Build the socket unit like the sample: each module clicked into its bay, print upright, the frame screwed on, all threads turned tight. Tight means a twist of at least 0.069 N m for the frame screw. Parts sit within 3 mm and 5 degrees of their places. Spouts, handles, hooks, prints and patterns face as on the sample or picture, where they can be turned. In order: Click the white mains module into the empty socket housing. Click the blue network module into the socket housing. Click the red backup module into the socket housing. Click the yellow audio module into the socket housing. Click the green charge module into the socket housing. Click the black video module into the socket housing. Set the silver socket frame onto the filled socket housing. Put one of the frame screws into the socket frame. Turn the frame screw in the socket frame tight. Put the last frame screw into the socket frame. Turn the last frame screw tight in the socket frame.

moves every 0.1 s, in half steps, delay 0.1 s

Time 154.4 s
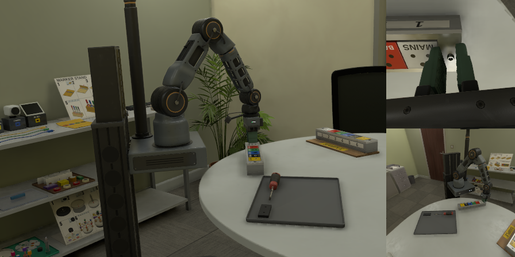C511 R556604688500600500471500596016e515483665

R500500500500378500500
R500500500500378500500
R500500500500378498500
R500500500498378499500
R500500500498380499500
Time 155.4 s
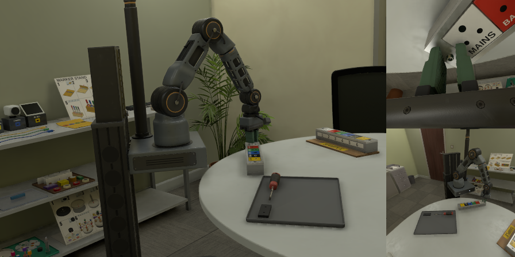C511 R556604688500600500443500418016e515483665

R500498500500378500500
R502500500500388500500
R500500500500428498500
hold
R500500500500496500500
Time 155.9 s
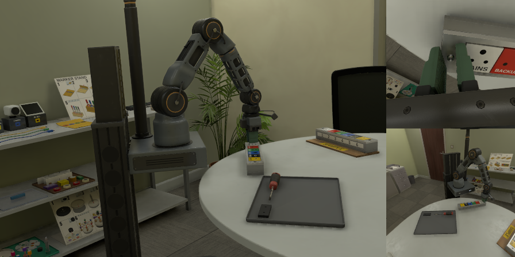C511 R556604688500600500526500403016e515483665

hold
hold
R500498500500500500491
hold
R500500500
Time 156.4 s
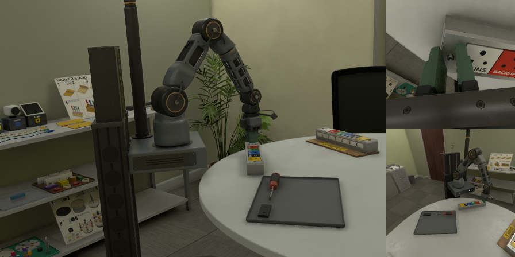C511 R556604688500600500528500404016e515483665

hold
hold
hold
R500500500500508500500
R500500500500550500500
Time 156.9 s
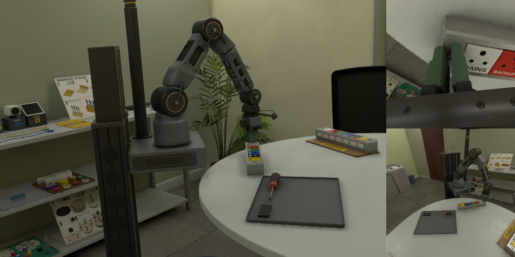C511 R556604688500600500526500403008e515483665

R500500500500596500500
R500500500500618500500
R500500500502620500500
R500500500502620500500
R500500500502622501500
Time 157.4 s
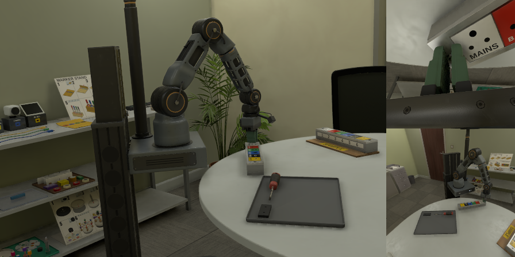C511 R556604688501600500433500426008e515483665

R500500500502622501500
R500500500500622500500
R500500500500622500500
R500500500502622501500
R500500500502622501500
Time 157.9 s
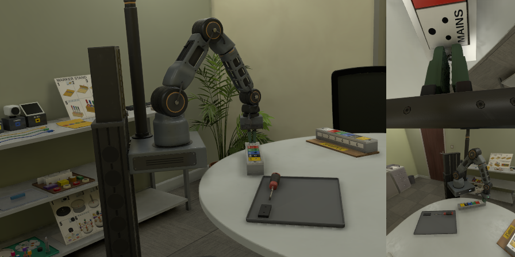C511 R556604688500600500404500529008e515483665

R500500500502622500500
R500500500500622500500
R500500500500620502500
R500500500502620501500
R502500500502622500500
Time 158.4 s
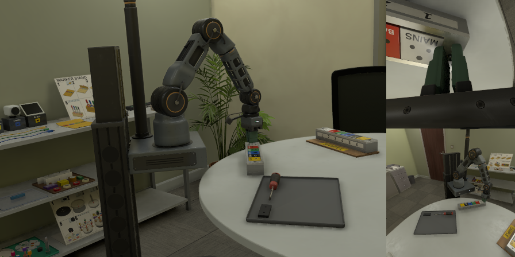C511 R556604688500600500484500599008e515483665

R502500500500622500500
R502500500500622500500
R502500500502622500500
R502500500502616500500
R502500500502588500500
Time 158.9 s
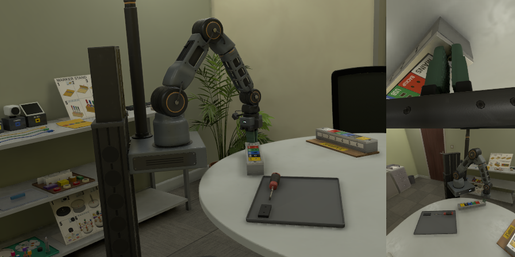C511 R556604689500600500581500558008e515483665

R500500500500558500500
R500500500500544500500
R500500498500540500500
R500500498500540500500
R500500498500546500500
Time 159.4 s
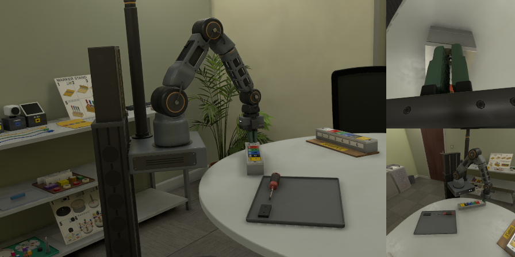C511 R556604689500600500599500516008e515483665

R500500498500572500500
R500500498502602500500
R500500498502618500500
R500500498500614502500
R500500498500572502500
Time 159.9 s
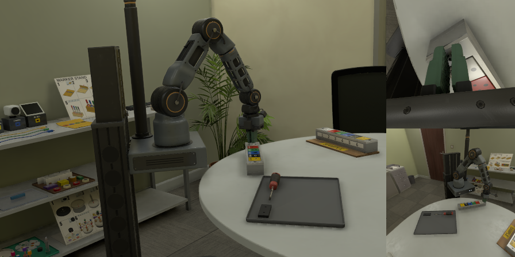C511 R556604689501600500581500442008e515483665

R500500498500526500500
R500500498500504500500
hold
R500500498500500500509
hold
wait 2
